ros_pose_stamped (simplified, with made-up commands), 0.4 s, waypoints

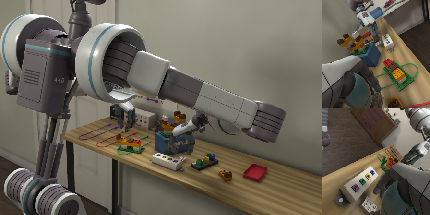R 573 -134 848, 21 3 -98, -24 97 -2, 43, tips 21 26 153, 30 90 154, 6 90 154. L 594 243 868, 0 0 -100, -21 98 0, 11, tips 21 -42 153, 30 -73 154, 6 -74 154. Base. Camera -745 -894 1547, 79 53 -31, 57 -82 5
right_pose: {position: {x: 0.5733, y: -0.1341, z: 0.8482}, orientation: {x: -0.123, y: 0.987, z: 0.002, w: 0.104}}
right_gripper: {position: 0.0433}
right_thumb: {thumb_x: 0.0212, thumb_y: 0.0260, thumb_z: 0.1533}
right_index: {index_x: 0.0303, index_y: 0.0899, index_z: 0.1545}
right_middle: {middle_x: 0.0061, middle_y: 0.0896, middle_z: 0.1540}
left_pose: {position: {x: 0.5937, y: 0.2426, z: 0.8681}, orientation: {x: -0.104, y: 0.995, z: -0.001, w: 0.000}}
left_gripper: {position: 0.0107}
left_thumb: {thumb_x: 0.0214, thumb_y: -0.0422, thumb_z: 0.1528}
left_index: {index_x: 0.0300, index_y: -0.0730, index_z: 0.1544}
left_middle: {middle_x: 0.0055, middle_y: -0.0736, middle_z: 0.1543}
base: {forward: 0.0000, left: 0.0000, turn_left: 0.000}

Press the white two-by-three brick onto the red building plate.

right_pose: {position: {x: 0.5734, y: -0.1340, z: 0.8483}, orientation: {x: -0.123, y: 0.987, z: 0.002, w: 0.104}}
right_gripper: {position: 0.0441}
right_thumb: {thumb_x: 0.0214, thumb_y: 0.0256, thumb_z: 0.1533}
right_index: {index_x: 0.0303, index_y: 0.0901, index_z: 0.1545}
right_middle: {middle_x: 0.0061, middle_y: 0.0895, middle_z: 0.1541}
left_pose: {position: {x: 0.5755, y: 0.2616, z: 0.8661}, orientation: {x: -0.144, y: 0.990, z: -0.001, w: 0.001}}
left_gripper: {position: 0.0000}
left_thumb: {thumb_x: 0.0224, thumb_y: -0.0547, thumb_z: 0.1495}
left_index: {index_x: 0.0297, index_y: -0.0646, index_z: 0.1517}
left_middle: {middle_x: 0.0058, middle_y: -0.0688, middle_z: 0.1524}
base: {forward: -0.0003, left: 0.0005, turn_left: 0.000}
